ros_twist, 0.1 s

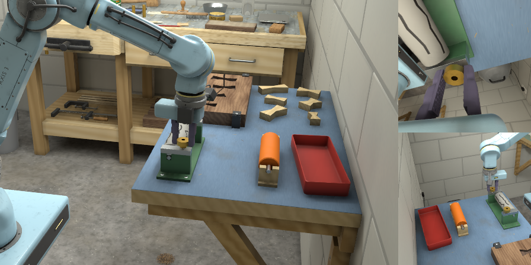R 526 121 92, -1 0 -100, 99 -14 -1, 27. Camera 683 -867 571, -12 90 -42, 99 15 3

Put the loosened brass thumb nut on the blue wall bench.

twist: {linear: {x: -0.008, y: 0.030, z: 0.001}, angular: {x: 0.00, y: -0.01, z: 2.13}}
gripper: {position: 0.000}
